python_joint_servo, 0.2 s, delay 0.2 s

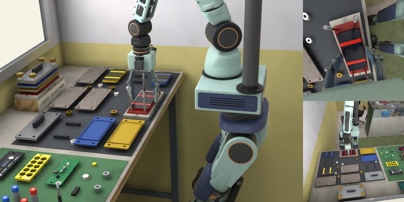R joints -26 21 -28 140 25 23 -116, 336 -2 41, 0 0 -100, -100 -2 0, 85. Torso joints 393. Base. Camera -194 1584 776, 27 -87 -41, -96 -28 -5
arm.servo_j([-0.452, 0.368, -0.492, 2.448, 0.444, 0.399, -2.018])
arm.gripper.move(0.085)
torso.move(0.393)
base.move(0.000, 0.000, 0.000)

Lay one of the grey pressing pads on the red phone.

arm.servo_j([-0.531, 0.302, -0.577, 2.392, 0.329, 0.516, -1.908])
